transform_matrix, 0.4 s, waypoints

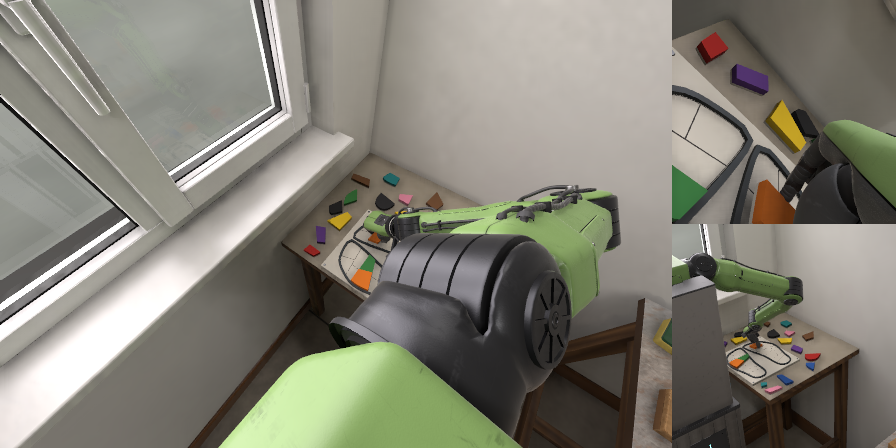R 293 -474 45, -1 -28 -96, 100 0 -1, 16, tips 15 25 124, 15 69 125, 7 44 69, -10 41 61. Base. Head -49 55. Camera 97 -54 758, 37 -43 -82, -75 -66 0
matrix: 0.002 1.000 -0.009 0.293 0.959 -0.004 -0.284 -0.474 -0.284 -0.008 -0.959 0.045; gripper: 0.016; thumb: 0.015 0.025 0.124; index: 0.015 0.069 0.125; middle: 0.007 0.044 0.069; ring: -0.010 0.041 0.061
base: 0.000 0.000 0.000
head: -0.851 0.968

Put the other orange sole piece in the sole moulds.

matrix: 0.002 1.000 -0.008 0.293 0.959 -0.005 -0.283 -0.474 -0.283 -0.007 -0.959 0.031; gripper: 0.001; thumb: 0.015 0.029 0.124; index: 0.015 0.065 0.124; middle: 0.006 0.044 0.069
